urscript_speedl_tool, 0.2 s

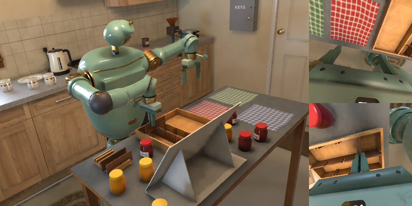R -66 626 1168, 0 100 0, -69 0 73, 4. L 169 500 1435, 0 100 0, -72 0 -69, 110. Base. Camera 716, -4 40 91, 100 9 0

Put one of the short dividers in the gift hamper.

speedl(in_tool([0.000, 0.003, 0.025, 0.00, 0.00, 0.00]), a=5) # right
rq_move(255) # right
speedl(in_tool([0.000, 0.000, 0.000, 0.00, 0.00, 0.00]), a=5) # left
rq_move(0) # left
set_base([0.000, 0.000, 0.00])
